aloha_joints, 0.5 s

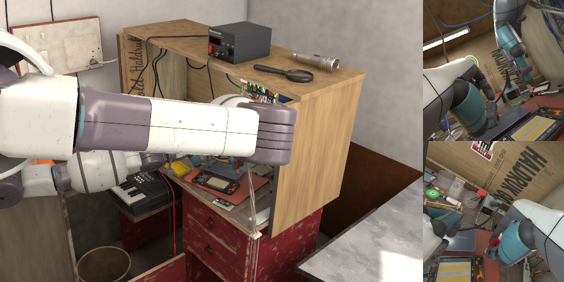R joints 94 24 -105 88 34 -63 92, 802 3 856, 7 2 -100, 99 -10 7, 0, tips 22 44 153, 25 70 155, 9 56 79. L joints 25 15 -20 92 -18 -11 43, 793 99 830, 71 -25 -65, -66 5 -75, 0, tips 24 -45 133, 27 -72 135, 9 -54 93. Torso joints 524. Base. Camera -74 -853 1592, 58 66 -47, 76 -65 3
[0.438, 0.258, -0.348, 1.605, -0.318, -0.200, 0.743, 0.00, 0.024, -0.045, 0.133, 0.027, -0.072, 0.135, 0.009, -0.054, 0.093, 1.633, 0.423, -1.827, 1.531, 0.593, -1.093, 1.600, 0.00, 0.022, 0.044, 0.153, 0.025, 0.070, 0.155, 0.009, 0.056, 0.079, 0.524, 0.000, 0.000, 0.000]

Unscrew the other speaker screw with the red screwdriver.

[0.441, 0.258, -0.348, 1.607, -0.318, -0.202, 0.743, 0.00, 0.024, -0.045, 0.133, 0.027, -0.072, 0.136, 0.008, -0.054, 0.092, 1.786, 0.465, -2.057, 1.441, 1.056, -0.408, 0.773, 0.00, 0.023, 0.057, 0.149, 0.026, 0.056, 0.150, 0.009, 0.056, 0.079, 0.523, 0.000, 0.000, 0.000]
